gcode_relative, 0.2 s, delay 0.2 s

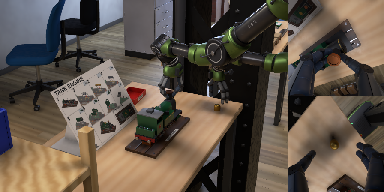R 467 -294 919, -11 8 -99, -78 61 13, 104, tips 0 -61 145, 12 59 147, -12 59 147. L 609 -50 1004, 9 12 -99, -63 -77 -15, 16, tips 0 16 144, 12 -17 146, -12 -16 145. Base. Camera -81 1423 1756, 44 -79 -42, -88 -48 -2

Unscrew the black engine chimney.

T1 G91 G1 X0.0 Y0.0 Z0.0 A0.0 B0.0 C0.0 S103.7
T2 G91 G1 X1.3 Y0.3 Z1.0 A0.0 B0.1 C22.8 S1.2
